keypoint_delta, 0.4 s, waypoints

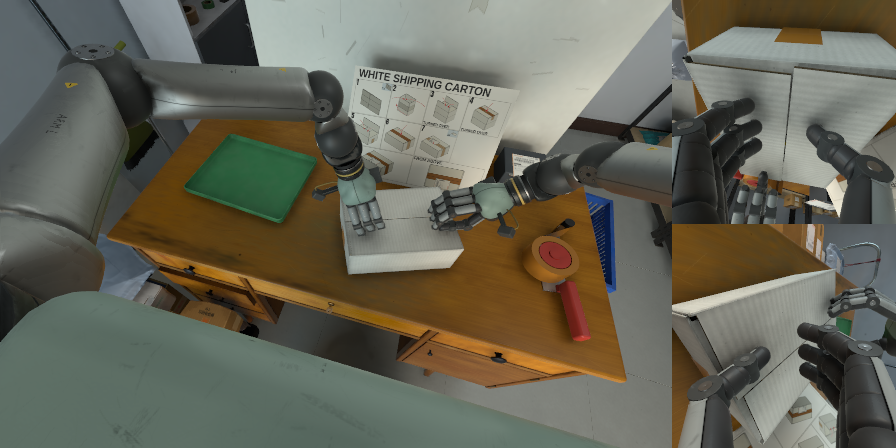R 241 563 368, -77 64 -3, -64 -77 5, 27, tips 0 -23 144, 23 22 146, 0 22 146, -23 22 147. L 79 572 390, 34 93 -11, -4 13 99, 44, tips 0 32 143, 23 -36 146, 0 -30 147, -23 -30 147. Base. Head 15 57. Camera 698, 0 84 54, 100 0 0

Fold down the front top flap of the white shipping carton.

R514485500509510498490488498t500485502i500502500m500502500r500502500 L499505502500501503500499494t500500502i500502500m500499500r500499500 B500500500 E499500
